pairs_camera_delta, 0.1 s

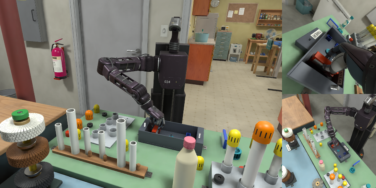R 79 164 951, -4 93 38, 94 16 -29, 17, tips 13 23 104, 20 52 106, 5 53 106, -9 36 47, -18 35 43. Base. Camera 1451, 3 -93 -37

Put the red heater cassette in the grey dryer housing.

position x=+0 y=+0 z=+0 grip=-15 thumb thumb_x=+0 thumb_y=+5 thumb_z=-1 index index_x=-1 index_y=-4 index_z=-1 middle middle_x=+0 middle_y=-3 middle_z=-1 ring ring_x=+0 ring_y=+0 ring_z=+0 little little_x=+0 little_y=+0 little_z=+0
